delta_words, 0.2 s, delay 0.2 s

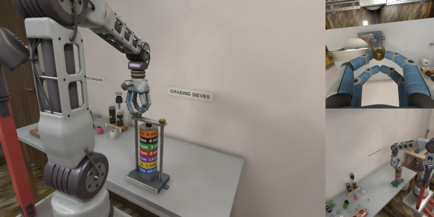R -98 276 767, 0 100 0, -83 0 56, 21, tips 18 -20 147, 18 17 146, -18 7 143, -18 -7 142. Base. Camera 599, 1 32 95, 100 -3 0

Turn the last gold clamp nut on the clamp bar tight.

R right 7 near 16 cw 54 close 15t500506498i500495498m500505501r500495502 B500500500
